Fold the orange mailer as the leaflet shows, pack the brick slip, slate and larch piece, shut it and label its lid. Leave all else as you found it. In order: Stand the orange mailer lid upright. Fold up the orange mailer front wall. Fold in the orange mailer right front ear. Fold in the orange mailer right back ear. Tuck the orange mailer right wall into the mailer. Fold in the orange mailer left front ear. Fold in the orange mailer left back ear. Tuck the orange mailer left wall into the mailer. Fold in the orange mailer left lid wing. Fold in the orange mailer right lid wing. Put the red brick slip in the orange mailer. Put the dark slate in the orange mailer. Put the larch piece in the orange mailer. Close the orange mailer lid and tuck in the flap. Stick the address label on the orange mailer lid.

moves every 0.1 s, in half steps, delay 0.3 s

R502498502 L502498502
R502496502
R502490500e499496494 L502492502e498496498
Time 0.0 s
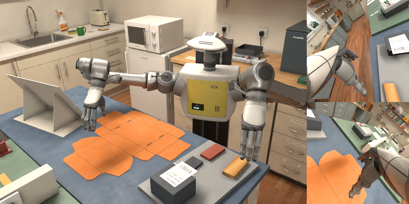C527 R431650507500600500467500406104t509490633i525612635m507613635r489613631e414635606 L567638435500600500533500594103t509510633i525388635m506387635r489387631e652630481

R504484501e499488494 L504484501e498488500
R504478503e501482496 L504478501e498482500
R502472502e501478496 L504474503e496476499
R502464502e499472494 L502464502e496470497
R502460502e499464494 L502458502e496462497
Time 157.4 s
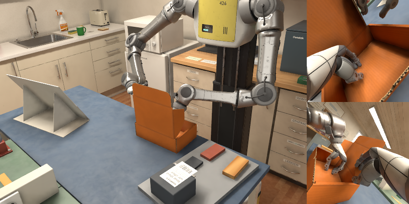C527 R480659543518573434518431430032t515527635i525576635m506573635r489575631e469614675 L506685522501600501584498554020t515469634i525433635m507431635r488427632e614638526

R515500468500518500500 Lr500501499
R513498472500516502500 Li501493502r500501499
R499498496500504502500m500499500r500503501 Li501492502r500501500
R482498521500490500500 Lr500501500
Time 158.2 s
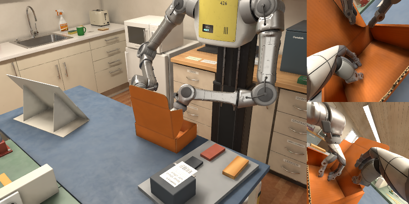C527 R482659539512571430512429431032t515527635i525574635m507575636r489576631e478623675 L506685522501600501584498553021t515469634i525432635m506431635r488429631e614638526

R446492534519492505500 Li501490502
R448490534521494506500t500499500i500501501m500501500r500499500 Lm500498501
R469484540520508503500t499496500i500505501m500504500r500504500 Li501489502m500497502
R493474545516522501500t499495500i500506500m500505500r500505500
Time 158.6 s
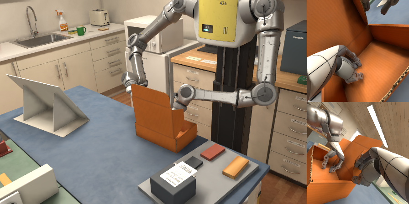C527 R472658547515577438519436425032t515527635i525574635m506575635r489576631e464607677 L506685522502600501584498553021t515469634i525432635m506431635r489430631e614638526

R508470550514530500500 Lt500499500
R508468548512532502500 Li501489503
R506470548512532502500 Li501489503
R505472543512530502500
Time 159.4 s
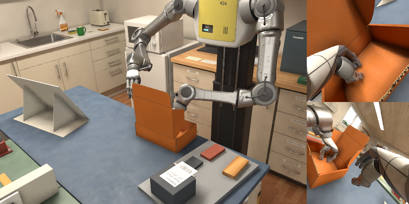C527 R468649566497588453493453412043t514522635i525581635m506580636r489581632e475607698 L506685522502600501585498553021t516468634i525431636m506430636r489430631e614638526

Lm500498501
hold
R504500499 Li502487502
R505500497 Li502487502
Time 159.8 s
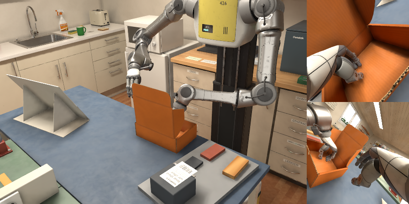C527 R468649566496588453493453412043t514522635i525581635m506580636r489581632e476608698 L506685522502600501585498553020t516468634i525432635m506431635r489430631e614638526

hold
Li502487503m501498502
Lt500501500
Li502486503
L513502504t499504500i501482502m500494502r500496500
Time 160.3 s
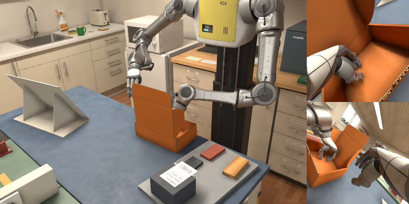C527 R469649565496588453493453412043t514522635i525581635m506580636r489581632e476608697 L506685522502600501585498553021t516468634i525431635m507430635r489430631e614638526

L532470513t499507500i501477501m500490501r500493500
L545438520t498510500i500478499m500487500r500490500e530496489
R506496501500500500500 L551414522t498511500i499494499m500490499r500489500e529492484
L553410525t498511500i499502499m500492499r500489500e522494487
L553412525t499509500m500495499r500491500e518496489
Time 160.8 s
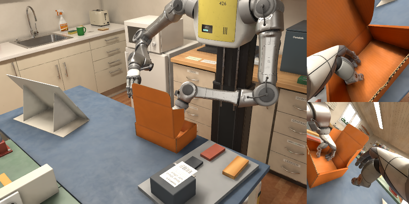C527 R468649565496588453493453412043t514522635i525581635m506580636r489581632e476608698 L510679524503600502584497554043t514475634i526410636m507421637r489424631e618638525

L553428513500506498500t499503500i500505500m500499500r500497500e526490480
L559458487500520500500t499504500i500499500m500497500r500496500e553476460
L566480466500530500500t499506500i500495500m500494500r500494500
L570490459502534500500t499509500i500492500m500491500r500491500
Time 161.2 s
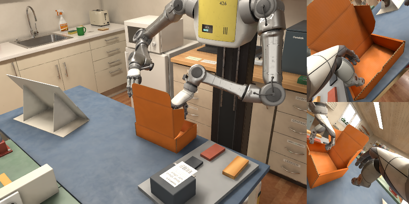C527 R469649565496588453493453412043t514522635i525581635m506580636r489581632e476608698 L521661529502600501585497552057t513486634i525412636m507412636r489412631e624637522

L569490461502536500500
L567488460500536502500
L564490454500536502500
L558492443502536502500
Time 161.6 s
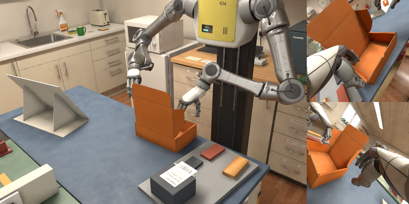C527 R469649565496588453493453412043t514522635i525581635m506580636r489581632e476608698 L534659521503600501595497531072t511493634i525405636m507405636r489404631e641628511

L552490431502538502500
L550490429502538502500
L550490427502538502500
L550490427502538502500
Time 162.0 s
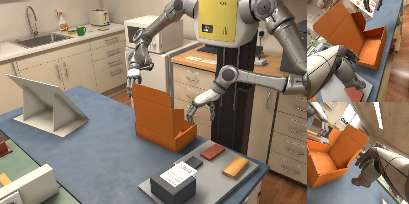C527 R469649565496588453493453412043t514522635i525581635m506580636r489581632e476608698 L546657510501600500600499505074t511495634i525405636m507404636r489403631e658611500

L540490440502536502500
L518492462502534502500
L499494482500534502500
L492496489500534500500
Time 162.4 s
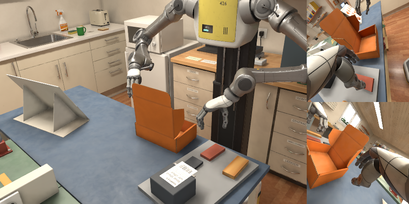C527 R469649565496588453493453412043t514522635i525581635m506580636r489581632e476608698 L555656495500600501597500477074t511495634i525405636m507404636r489403631e665589489

L491498490500534500500
L493498491502534500500
L493498491502534502500
L493498491500534502500
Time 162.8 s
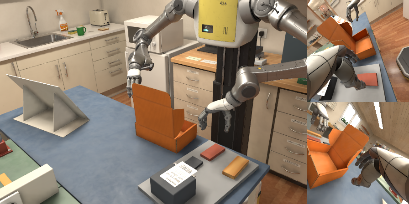C527 R469649565496588453493453412043t514522635i525581635m506580636r489581632e476608698 L554655492500600501590501456074t511495634i525405636m507404636r489403631e662583485

L491498490500532500500
L491498490500532500500
L493512493500528500500
L498542498500514500500
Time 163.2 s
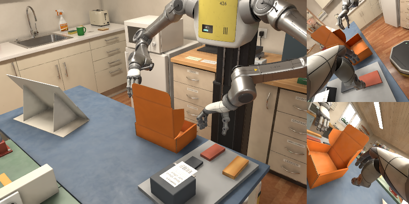C527 R469649565496588453493453412043t514522635i525581635m506580636r489581632e476608698 L552655489498600501574502433074t511495634i525405636m507404636r489403631e653581481

L500568502
L502578502500500500500
L502564500
L502532500
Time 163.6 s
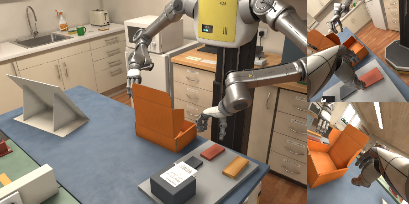C527 R469649565496588453493453412043t514522635i525581635m506580636r489581632e476608698 L551663488498600502565503424074t511495634i525405636m507404636r489403631e648587481

L502506502
hold
hold
hold
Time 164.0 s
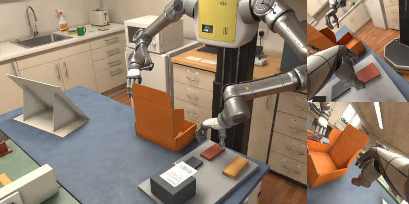C527 R469649565496588453493453412043t514522635i525581635m506580636r489581632e476608698 L551672488498600502565503424074t511495634i525405636m507404636r489403631e646591483

hold
L504498499
hold
hold
hold
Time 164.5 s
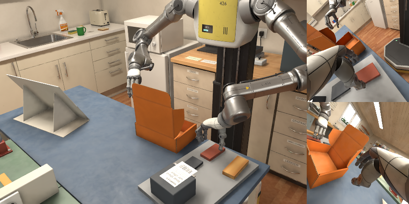C527 R469649565496588453493453412043t514522635i525581635m506580636r489581632e476608698 L552672488498600502565502424074t511495634i525405636m507404636r489403631e646591483

L505526497t500499500m500501500r500501500e489510502
L509550493t500495500i499502500m500502500r500502500e485522506
L507550495t500500499i499500500e487524508
L504534501t500499500
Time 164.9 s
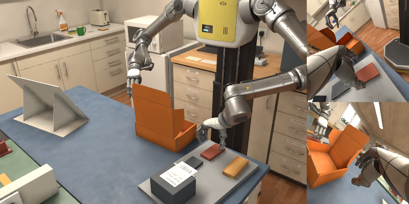C527 R469649565496588453493453412043t514522635i525581635m506580636r489581632e476608698 L552674488498600502565502424074t511495634i525405636m507404636r489403631e646592483

L502514502t500488499i500508500m500505499
L502502502t500499500i501501500m500500499
hold
Lt500499500i500500499m500502500r500502500
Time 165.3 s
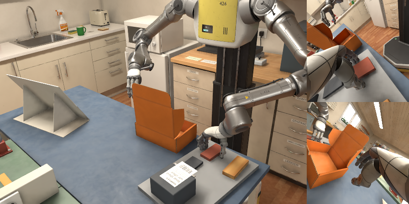C527 R469649565496588453493453412043t514522635i525581635m506580636r489581632e476608698 L553682487498600502565502424069t512492634i524406636m507406636r489405631e644595484

Lt501495500i500506499m500507500r500505500
Lt501491500i500510500m500510500r500509500
Lt502488500i500511500m500511500r500510500
Li500511500m500511500r500511500
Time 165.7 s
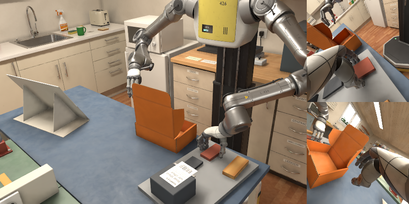C527 R469649565496588453493453412043t514522635i525581635m506580636r489581632e476608698 L553682487499600502565502424063t512489634i525410635m507409635r489407631e644595484

Lt502490500i500498500m500511500r500511500
L502502502t500495500i500502500m499500500r500506500
Lt501480496i499509498m499502498r500502500
Lt503466492i498518496m499506497r500504499
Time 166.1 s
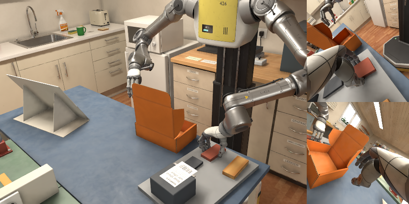C527 R469649565496588453493453412043t514522635i525581635m506580636r489581632e476608698 L553682487499600501565502424048t513484634i525419635m507420636r489419631e644595484

Lt503463490i498518496m500509497r500505499
L502496502t503463490i498520496m500511498
L502472502t503463490
L500448502t503463490i499521495
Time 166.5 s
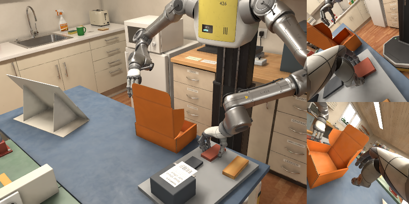C527 R469649565496588453493453412043t514522635i525581635m506580636r489581632e476608698 L553682487499600501565502424046t513482634i524420635m506419635r489419632e644595484

R502498502 L500456502t503463490m500511497
L502480502t503463490
Lt503463489i498520495
Lt503463489
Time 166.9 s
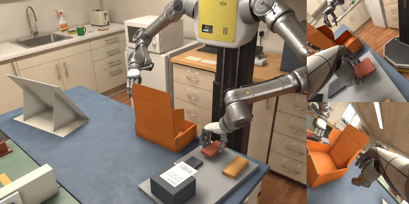C527 R469649565496588453493453412043t514522635i525581635m506580636r489581632e476608698 L553675487498600501565502424046t513482634i525420635m506420635r489419632e646592483

Lt503463490r500504499
Lt503463490
L502498502t502465490i498522494r500504500
L501494504500498500500t502466490i498523494r500503500
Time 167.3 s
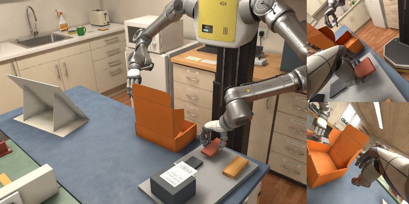C527 R469649565496588453493453412043t514522635i525581635m506580636r489581632e476608698 L553674487498600502565502424044t514480634i525419636m506421635r489424631e646592483

L498478512500486500500t502466490r500503500
L495462519500476500500t502466490r500502500
L494456523500472500500t502466490r500501500
L494456525500470500500t502466490r500499500
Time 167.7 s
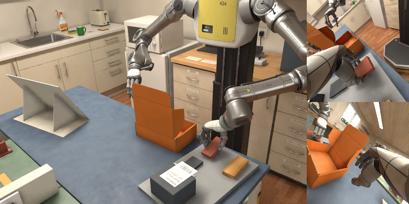C527 R469649565496588453493453412043t514522635i525581635m506580636r489581632e476608698 L553674487499600502567502425044t514480634i525419636m507421635r489428631e646591483

L494458523500470500500t502466490r500497501
L494462525500470500500t502466490r500498501
L491476531500468500500t502466490r500501500
L488488537500466500500t502466490r500501500
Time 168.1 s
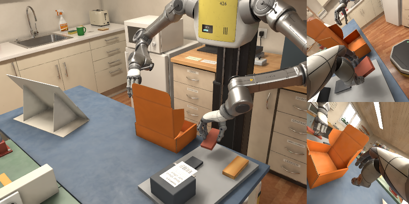C527 R469649565496588453493453412043t514522635i525581635m506580636r489581632e476608698 L551665492499600501581502441044t514480634i526419636m507421635r489428630e652588483

L488494539500466500500t502466490
L488492539500466500500t502466490r500498500
L488492539500464502500t502466490
L488494539500464500500t502466490r500499500
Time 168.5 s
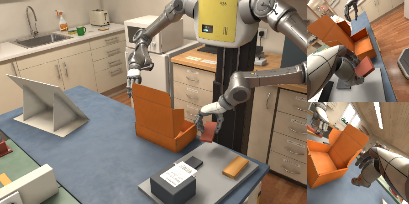C527 R469649565496588453493453412043t514522635i525581635m506580636r489581632e476608698 L548661499499600501594501465044t514480634i526419636m507421635r489428631e657592487

L488494539498464500500t502466490r500503499
L486494536498464500500t502466490r500504499
L486494536500464500500t502466490r500502499
L488494539500466500500t501466490r500499501
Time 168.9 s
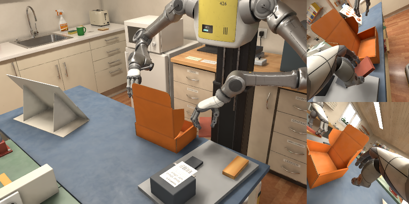C527 R469649565496588453493453412043t514522635i525581635m506580636r489581632e476608698 L545659507499600501600501491044t514480634i526419636m507421635r489427631e658605495

L488494539498466500500t501466490r500498501
L481494540498466498500t501466490
L464500547498466498500t501466490r500498500
L447504552498466498500t501466490
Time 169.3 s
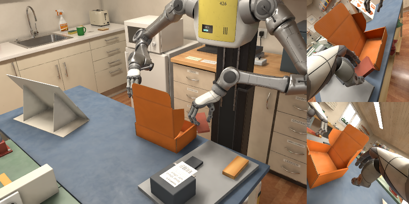C527 R469649565496588453493453412043t514522635i525581635m506580636r489581632e476608698 L542658514498600500599501517044t514480634i526419636m507421635r489428631e655619505

L440506555498468498500t501466490r499500500
L432506556500468498500t501466490m500509498r500503499e398552556
L417512547500466498500t501466490e385542556
L403518537498466498500t501466490r500501500e375532559
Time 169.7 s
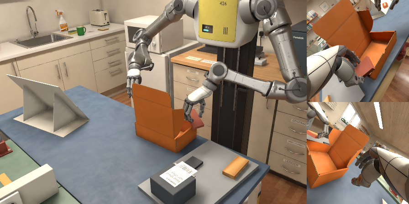C527 R469649565496588453493453412043t514522635i525581635m506580636r489581632e476608698 L533658524499600500591501541044t514480634i526419636m507421635r489426631e639633517

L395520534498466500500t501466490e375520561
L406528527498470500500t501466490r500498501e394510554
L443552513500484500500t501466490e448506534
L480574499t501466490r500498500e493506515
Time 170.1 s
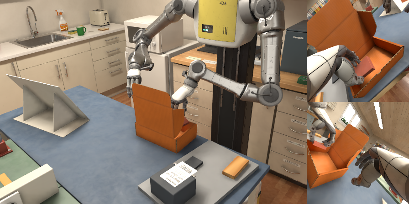C527 R468649565496588453493453412043t514522635i525581635m506580636r489581632e476608698 L513662532500600500577500563044t514480634i526419636m507421635r489428631e615640530

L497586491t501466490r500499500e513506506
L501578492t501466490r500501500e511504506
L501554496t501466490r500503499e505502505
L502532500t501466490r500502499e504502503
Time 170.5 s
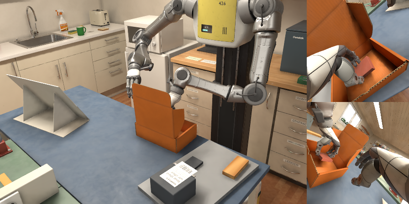C527 R469649565496588453493453412043t514522635i525581635m506580636r489581632e476609698 L505676533501600500572499569044t514480634i526419636m507421635r489426631e609641535

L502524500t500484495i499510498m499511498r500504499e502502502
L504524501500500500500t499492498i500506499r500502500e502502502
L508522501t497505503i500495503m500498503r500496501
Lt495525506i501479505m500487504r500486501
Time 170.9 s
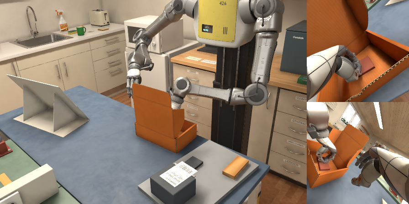C527 R468649565496588453493453412043t514522635i525581635m506580636r489581632e476608698 L504683532499600499573501569000t519451626i523440630m506432631r489429630e610641536

Lt494532506i502471505m500480504r500483501
Lt494532504i502469504m500479504r500485501
Lt494533503i502470503m501481503
Lt498513501i502469503m501477503
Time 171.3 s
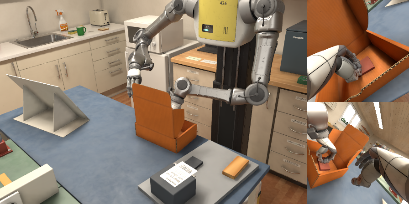C527 R469649565496588453493453412043t514522635i525581635m506580636r489581632e476608697 L504682533498600499572502569013t517461630i524434632m506429633r489419631e610642536

Lt500503501i501470502m501478503
Lt501497500i501472500m501481502
Li501477499
L507510497t500498500i500500499m500496502r500501500
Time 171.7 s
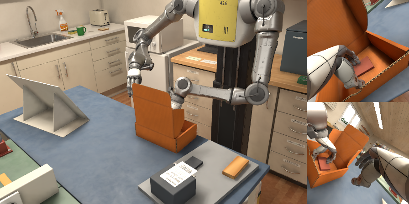C527 R469649566496588453493453412043t514522635i525581635m506580636r489581632e476608697 L504682533497600499573503569059t512491634i525418634m506413634r489411632e610642536

L511466506i499514501m499509500
L515422510i499516502m499512500r500506500
L513396510i500511501m500510499r500502500e480490489
L519404507i500501500m500499500e483488483
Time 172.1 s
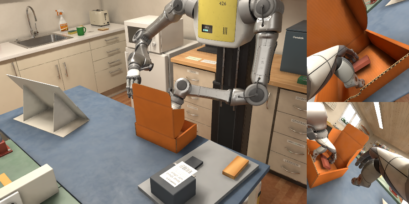C527 R468649565496588453493453412043t514522635i525581635m506580636r489581632e476609697 L504681533499600499573502569070t512487634i525401634m507401636r489410632e610642536

L542438493i500502500m500499500
L564470480t500501500i500501500m500501500
L577484476t500494500i500505500m500504500
L577486474500506498500t500492500i500505500m500504500r500499500
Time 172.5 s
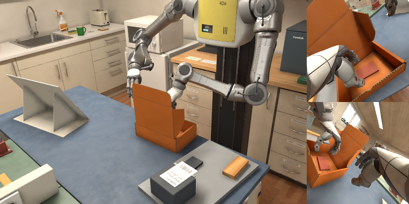C527 R468649565496588453493453412043t514522635i525581635m506580636r489581632e476608698 L509663533499600500572501569062t512487634i525409635m507407636r489412632e610641533

L572488467500518498500t500498500i500499500m500499500r500496500e576484458
L567492462500530498500t498509500i500492500m500493500r500492500e585472441
L565492460500536500500t498514500i500488500m500491500r500491500e589462437
L565492460500536500500t498512500m500493500e593454440
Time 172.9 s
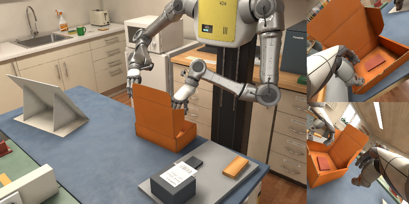C527 R469649565496588453493453412043t514522635i525581635m506580636r489581632e476608698 L524660528500600500576501565052t513482634i525414635m507411635r489410632e625640528

L567490460500538500500
L561490459502536500500
L549492459502534500500
L535494457502532500500
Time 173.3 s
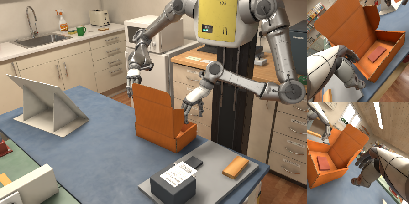C527 R468649565496588453493453412043t514522635i525581635m506580636r489581632e476608698 L537658519500600499591501542077t511496634i525403635m507402635r489402632e645630516

L528494454500532500500
L528494454500532500500
L528492452502532502500
L528492452502532502500
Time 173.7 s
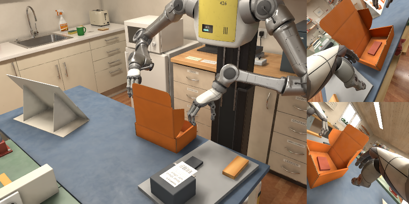C527 R469649565496588453493453412043t514522635i525581635m506580636r489581632e476608698 L545657510500600500598500519078t511497634i525402635m507402635r489402632e657616504

L530492454502532500500
L520494453500532500500
L490496450500534502500
L465498444502536500500
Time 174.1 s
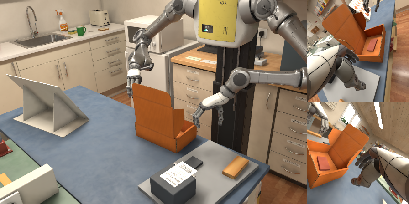C527 R469649565496588453493453412043t514522635i525581635m506580636r489581632e476608698 L551656500499600500600501495078t511497634i525402635m507402635r489402632e664600494

L453496442502536500500
L450496443500536500500
L452496446500536502500
L452496446500536502500
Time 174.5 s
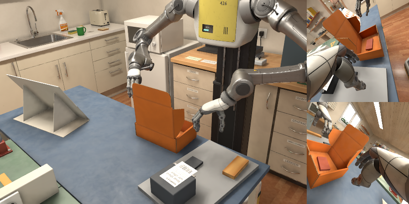C527 R469649565496588453493453412043t514522635i525581635m506580636r489581632e476608698 L546655489499600501595502469078t511497634i525402635m507402635r489402632e655588484

L454496446500536500500
L452496446500538500500
L452496446500538500500
L457508454498532502500
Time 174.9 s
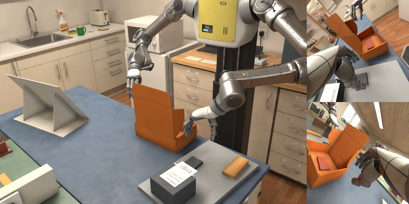C527 R469649565496588453493453412043t514522635i525581635m506580636r489581632e476608698 L535655477498600501583502445078t511497634i525402635m507402635r489402632e638585479

L476536476498518502500
L495564493
L506576501
L504568503
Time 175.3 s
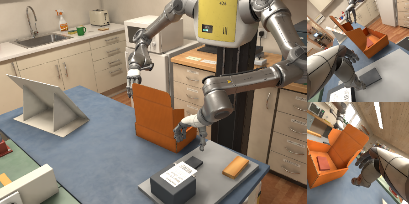C527 R468649565496588453493453412043t514522635i525581635m506580636r489581632e476608698 L526659467498600502569503428078t511497634i525402635m507402635r489402632e621588479

L502540502
hold
L502498500
hold
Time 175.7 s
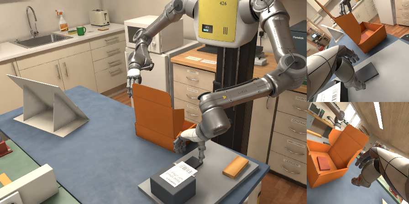C527 R469649565496588453493453412043t514522635i525581635m506580636r489581632e476608698 L527672467498600502569503428078t511497634i525402635m507402635r489402632e617595482

hold
L499524504t500502500m500501500
L497550506500498500500t500498500i500502500m500502500r500502500
L499550506t500497500m500501500e474520512
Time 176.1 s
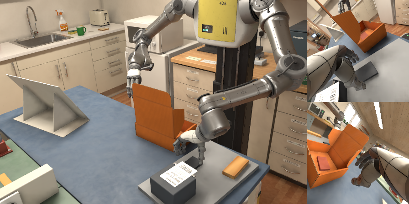C527 R469649565496588453493453412043t514522635i525581635m506580636r489581632e476608698 L527672467498600502569503428078t511497634i525402635m507402635r489402632e617595482

L501532504t500485500i500508500m500504499
L502514502t500501500i500501500m500501500
Lt500499500i500501500m500501500
Lt499504499i500496500m500499500
